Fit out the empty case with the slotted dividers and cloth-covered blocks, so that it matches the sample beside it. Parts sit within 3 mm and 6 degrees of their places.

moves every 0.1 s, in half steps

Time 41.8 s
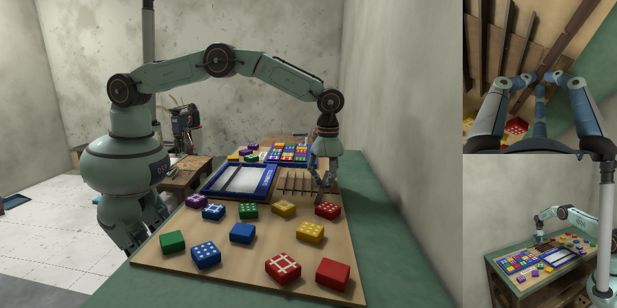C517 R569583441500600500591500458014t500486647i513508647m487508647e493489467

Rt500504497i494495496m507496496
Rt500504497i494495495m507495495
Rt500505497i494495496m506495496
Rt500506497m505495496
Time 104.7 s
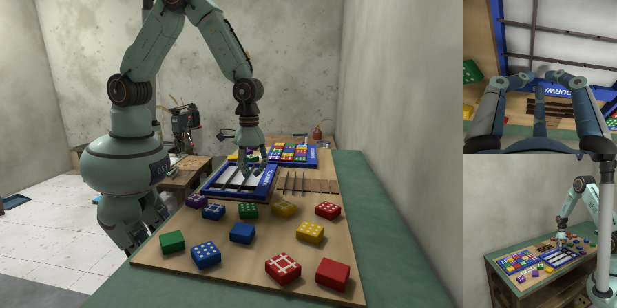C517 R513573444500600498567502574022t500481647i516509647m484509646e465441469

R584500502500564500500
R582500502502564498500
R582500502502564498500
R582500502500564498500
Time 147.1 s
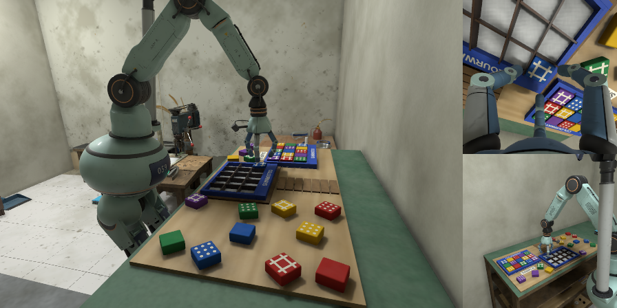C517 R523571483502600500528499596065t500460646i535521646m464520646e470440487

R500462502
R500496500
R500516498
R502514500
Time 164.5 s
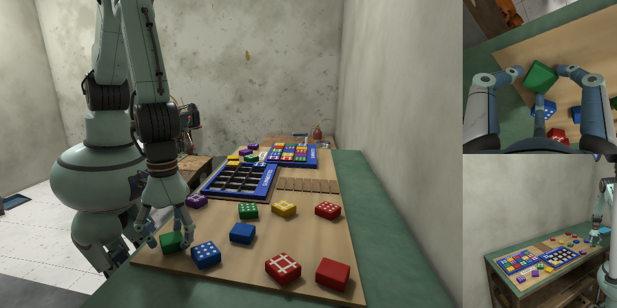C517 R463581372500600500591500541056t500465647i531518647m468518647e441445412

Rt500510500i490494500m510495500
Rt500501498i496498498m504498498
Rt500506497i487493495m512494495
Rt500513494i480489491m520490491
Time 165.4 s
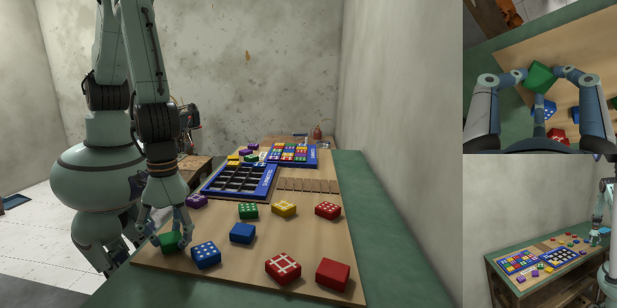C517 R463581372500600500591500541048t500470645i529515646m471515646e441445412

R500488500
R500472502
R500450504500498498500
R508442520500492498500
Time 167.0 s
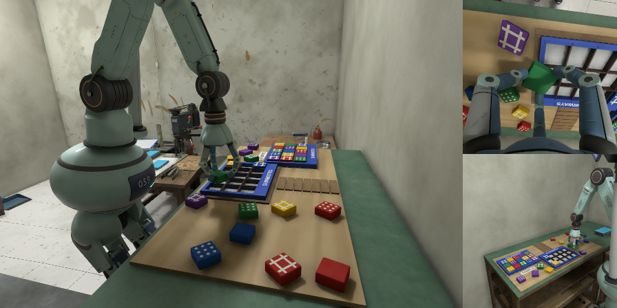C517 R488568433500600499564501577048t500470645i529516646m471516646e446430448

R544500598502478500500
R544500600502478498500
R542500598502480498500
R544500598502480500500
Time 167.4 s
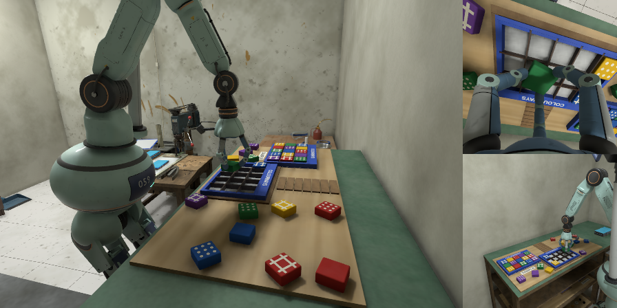C517 R497568455501600499551500586048t500470645i529516646m471516646e450431458

R544500598502480500500
R544502598500478500500
R542502598500478500500
R540506594502480498500
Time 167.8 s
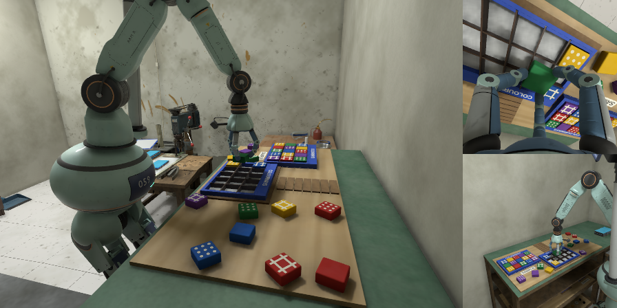C517 R506568477500600499536501593048t500470645i529516646m471516646e455434467

R536516582502482498500
R526528558502486500500
R512534528502492500500
R504528508
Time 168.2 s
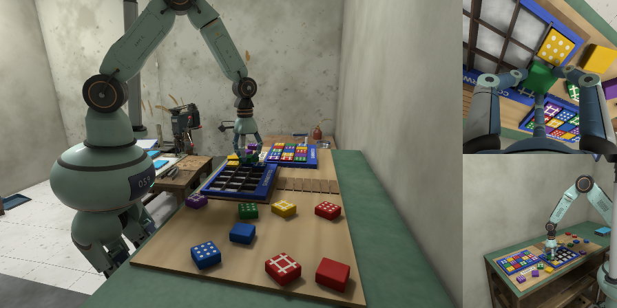C517 R510574488501600500528500596048t500470645i529516646m471516646e462440474

R500516500
R500506498
hold
Ri479492491m521493492
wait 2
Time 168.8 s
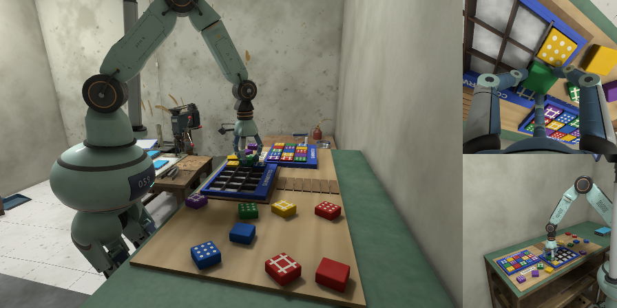C517 R510575487501600500528500596048t500470645i529516646m471516646e463441474

Rt500510497
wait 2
R500502500
R498504500
R498506500
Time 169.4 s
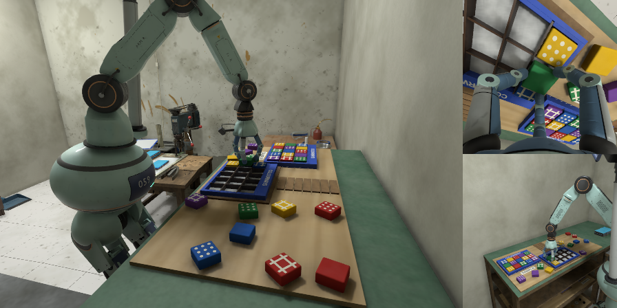C517 R510576487501600500528500596048t500470645i529516646m471516646e463441474

R500508500
R500508500
R500506500502500498500
R500504500
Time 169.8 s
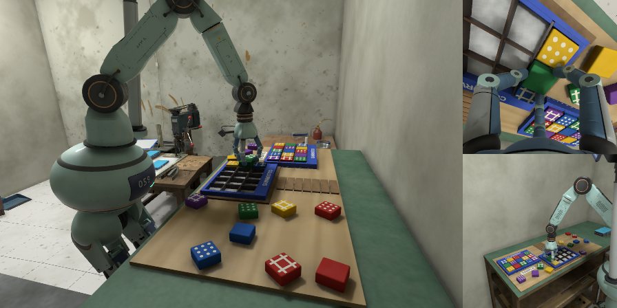C517 R510578487501600501528499596048t500470645i529516646m471516646e464442474

R500502498500500500500
hold
R500502500
hold
Rt500505499i489496497m511496497
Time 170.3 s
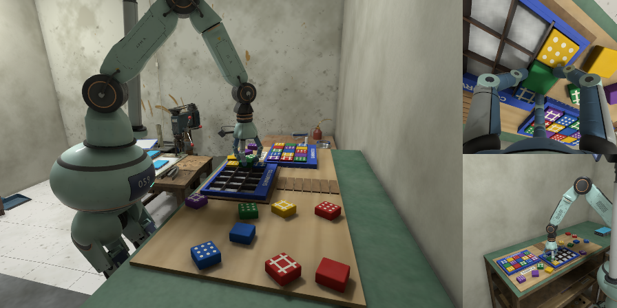C517 R510578487501600501528499596048t500470645i529516646m471516646e464442474

Rt500501500i500500501m501500500
Rt500498500i502501500m498501500
Rt500496500i503502500m497502500
R500502500t500492500i505503500m495503500
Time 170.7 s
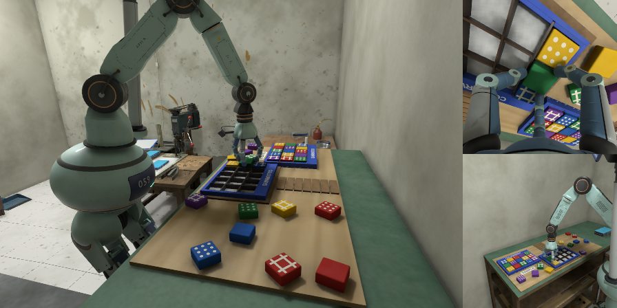C517 R510578487501600501528499596054t500467646i531517646m468517646e464442474

Rt500492501i506504501m495504501
Ri506505501m495504501
Ri506505501m496504501
R500500500
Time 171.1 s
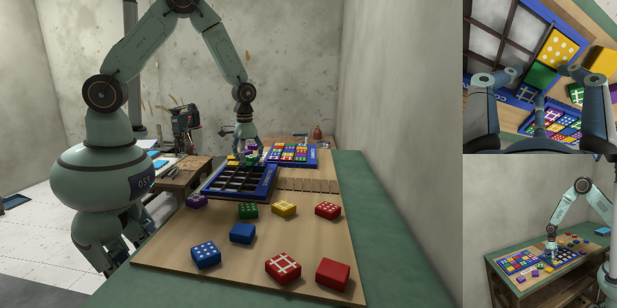C517 R510577487501600501528499596066t500460647i536521646m464521647e464442474

R500494500i504503501m497503500
R500486502
R498474506500498500500i498499500m501499500
R490474520500492500500i496498500m503498500
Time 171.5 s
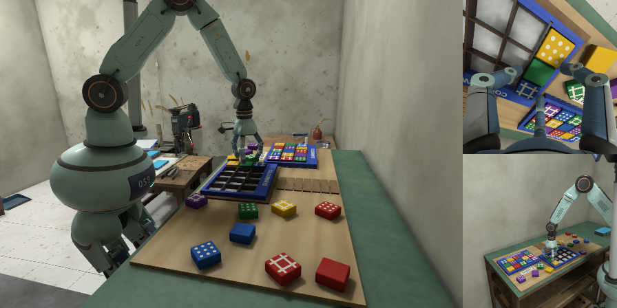C517 R510573488502600501527499596069t500460647i538522647m463522647e462440474

R480480544500484500500
R472488566498480502500i498498500
R466494578498476502500
R464502578500476502500
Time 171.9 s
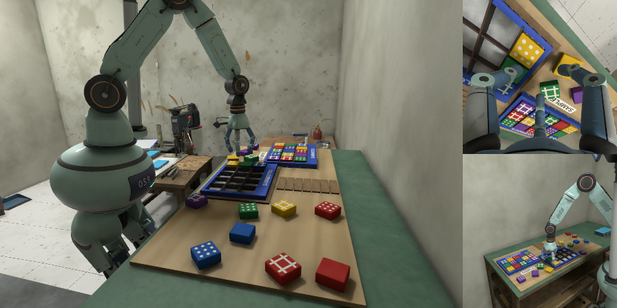C517 R503571503501600500511500599065t500460647i536520647m465521647e458438480

R466510574500478502500
R474518556500482500500
R484524534502486500500
R494520514
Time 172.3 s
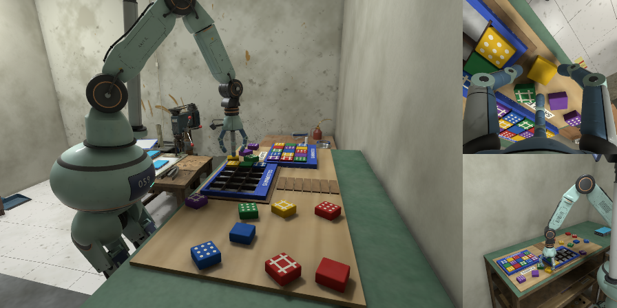C517 R498575513501600500499500600065t500460647i536520647m465521647e458439487

R500512504
R500506500500500500500
hold
hold
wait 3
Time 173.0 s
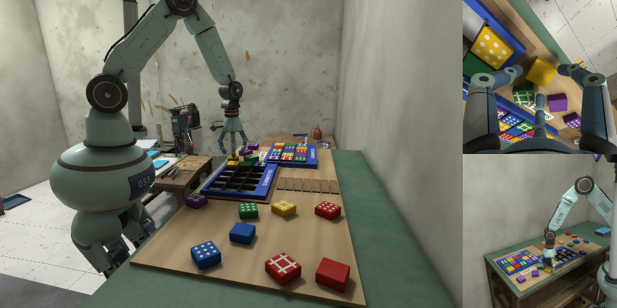C517 R498576513500600500499500600065t500460647i536520647m465521647e459440488

R498504500
R498510502
R498518502
R500522502
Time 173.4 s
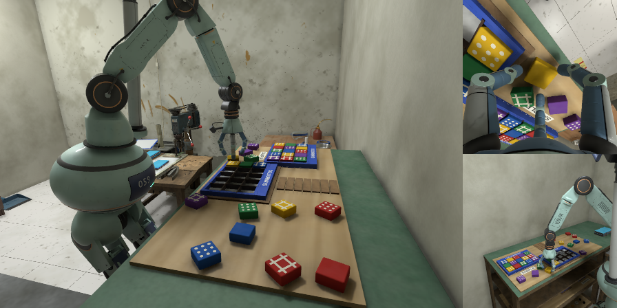C517 R498578514501600500499500600065t500460647i536520647m465521647e460442489

R500520500
R500514500
hold
hold
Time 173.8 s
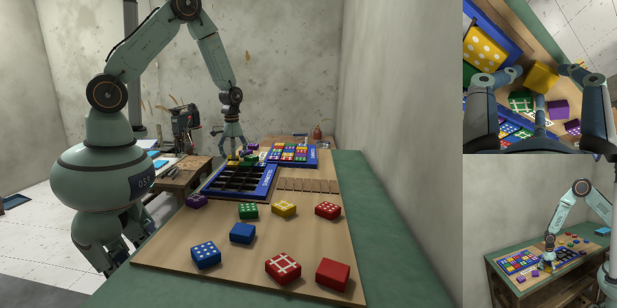C517 R498582514500600500499500600065t500460647i536520647m465521647e462444490

hold
R498500498t500512500i489494500m510494500
hold
Rt500505500i496498500m504497500
Rt500501499i494497498m505497498
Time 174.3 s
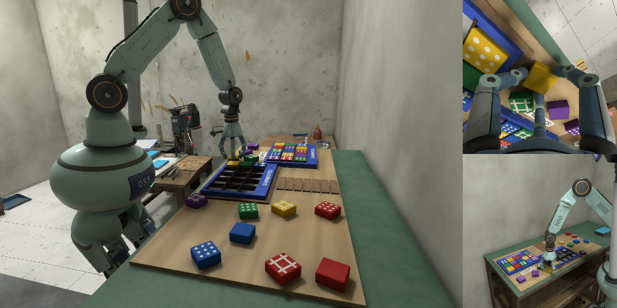C517 R497582513501600500499500600052t500468647i531517647m469517647e462443490

Rt500507496i486493494m514493494
Rt500514494i479489491m521489491
R500492500
R500482500t500512496
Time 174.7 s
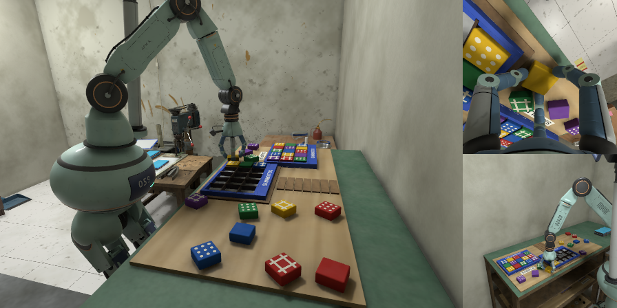C517 R497581513500600500499500600048t500470645i529515646m471516646e461443489

R500462500500502500500
R502446494
R512446474500506500500
R524458452500512500500
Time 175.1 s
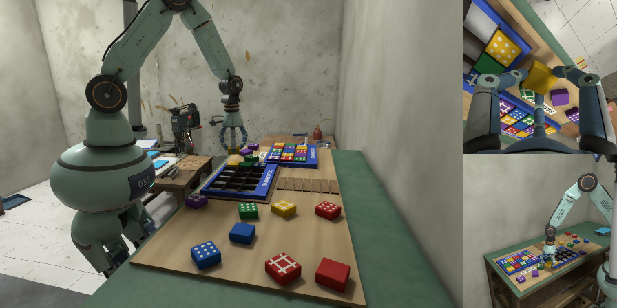C517 R499570510501600500502500600048t500470645i529515646m471516646e456437485

R536478430500514500500
R544492416500516500500
R544498412500516500500
R544498410498516500500
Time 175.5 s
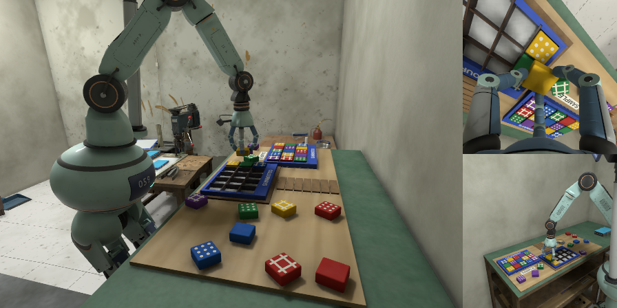C517 R508568492501600500514499599048t500470645i529515646m471516646e457436476

R542500410498516500500
R544504412500516500500
R538514424500514500500i479492492
R530524438498512498500
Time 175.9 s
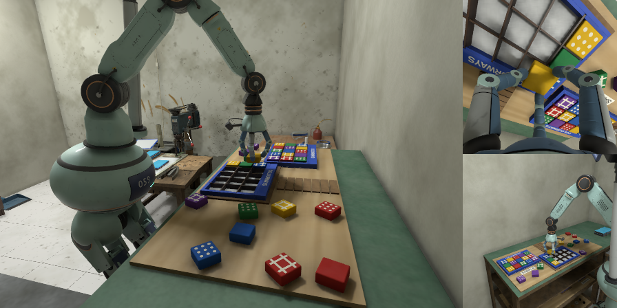C517 R517570474500600501525499597048t500470645i529515646m471515646e462440468

R518530464498508498500
R506530488
R500522498
R500510502
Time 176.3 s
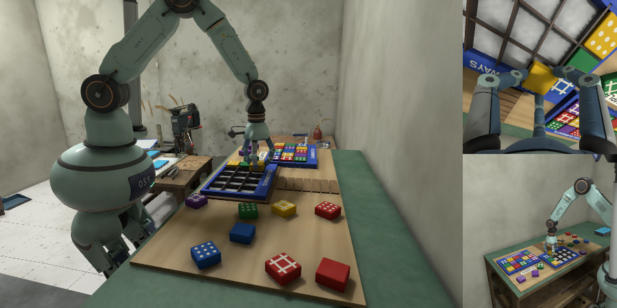C517 R519575471501600500528500596048t500470645i529516646m471515646e466444466

Rm521491492
hold
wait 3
R500502498
R498504498
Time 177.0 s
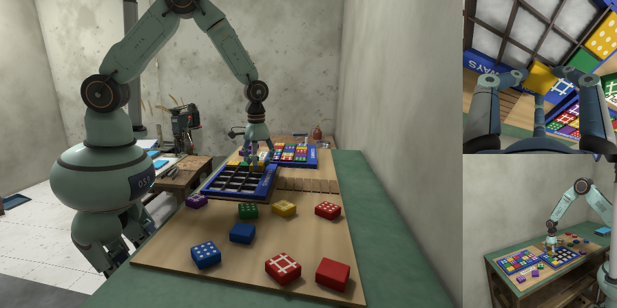C517 R519576471501600500527500596048t500471645i529516646m471515646e466444466

R498508500
R500508500
R500510500
R500510500m521492492
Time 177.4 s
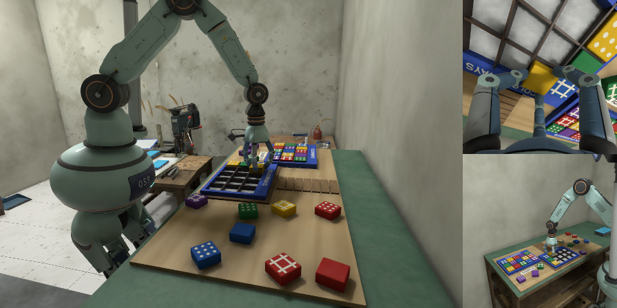C517 R519578471501600500527500596048t500471645i529516646m471516646e467445466

R500510500
R500508500
R500506500
R500504500
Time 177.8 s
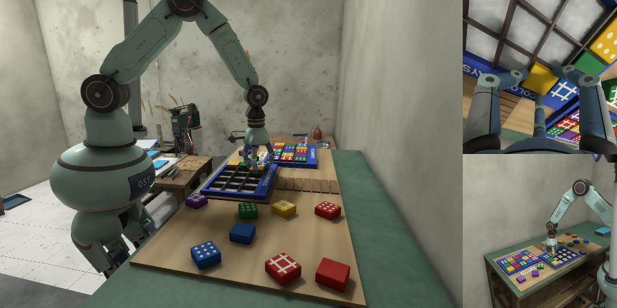C517 R519579471501600500527500596048t500471645i529516646m471516646e468446466

hold
hold
Rt500505499i489496497m511496497
R500500500t500499500i500500501m501500500
Rt500498500i502501500m498501500
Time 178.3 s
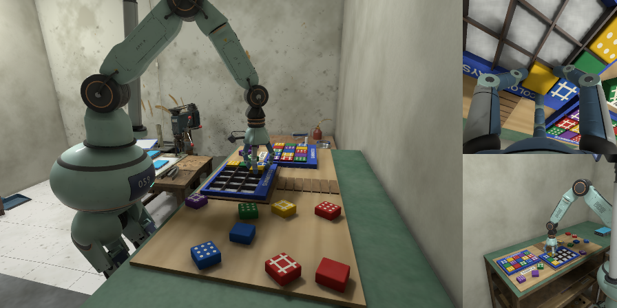C517 R519579471501600500527500596050t500469645i530516647m470516646e468446466

Rt500496500i503502500m497502500
Rt500493500i505504500m495503500
Rt500493501i505505500m495504500
Rt500494501i503503500m495504500
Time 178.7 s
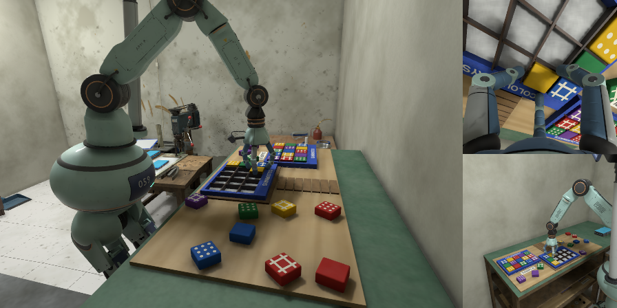C517 R519579471501600500527500596062t500462646i535520646m465519646e468446466

Rm496504500
R500498500m498502500
R500492500m500500501
R500482502m502499500
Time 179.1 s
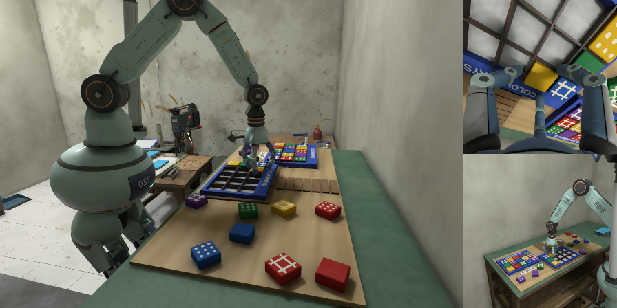C517 R519578471501600500527500596066t500460646i535520646m463522646e468446466

R500468508
R502464528m502499500
R504470558
R506484584
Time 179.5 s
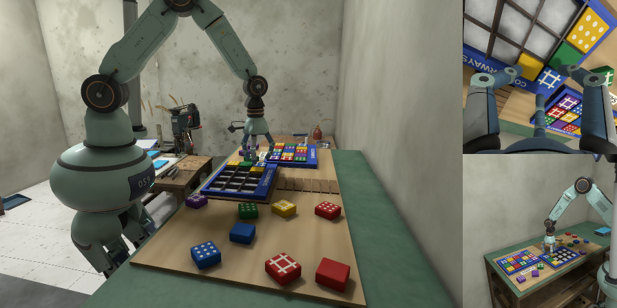C517 R519571480501600500527500596065t500460646i535520646m465521646e464442469

R506494596
R506500600500502500500
R506502600
R506502600
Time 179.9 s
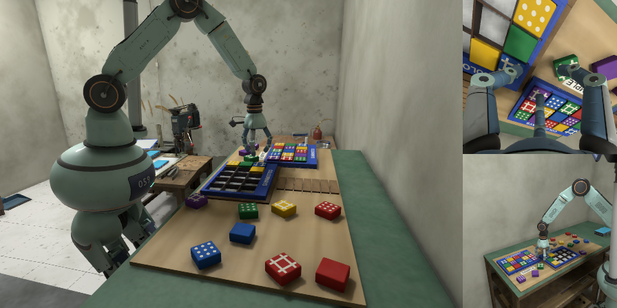C517 R520571499501600499528501596065t500460646i535520646m465520646e465444480

R506500600
R506500600502502500500
R506500600
R506502598
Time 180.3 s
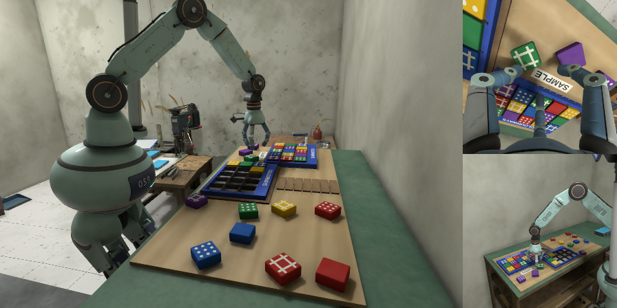C517 R521571524501600500529500596065t500460646i535520646m465520646e466448491

R506502600500500502500
R506500600
R506500602500502500500
R506504596
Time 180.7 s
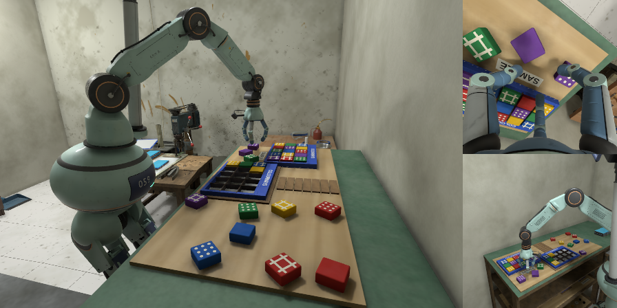C517 R522571546500600499530501595065t500460646i535520646m465520646e467456503

R506510594
R504516574
R502524544
R502522520
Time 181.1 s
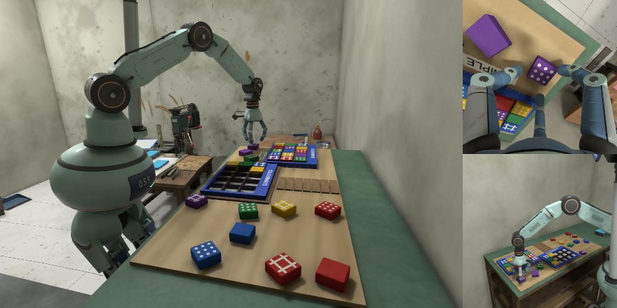C517 R522575560500600499530501595065t500460646i535520646m465520646e467465512

R502512504
R500504500
hold
hold
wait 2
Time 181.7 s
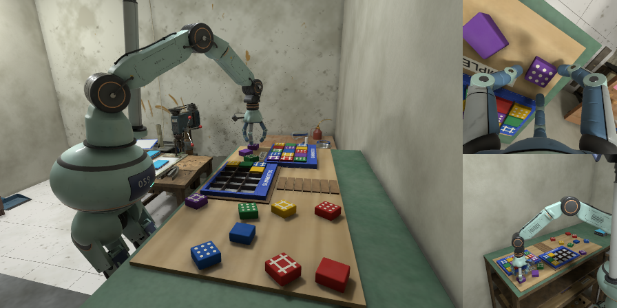C517 R523576560500600499530501595065t500460646i535520646m465520646e468466513

hold
R500504500500502500500
R498508500
R498514500
R500520500
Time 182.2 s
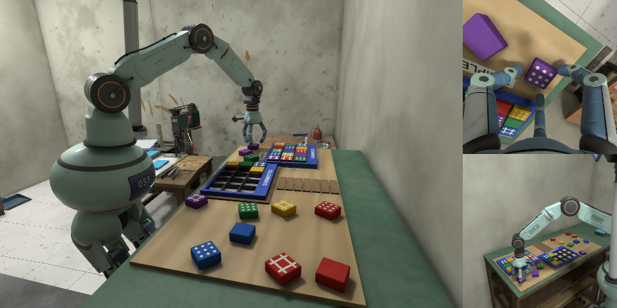C517 R522578560500600499531501595065t500460646i535520646m465520646e468467513

R500520500
R500514500
R500506500
hold
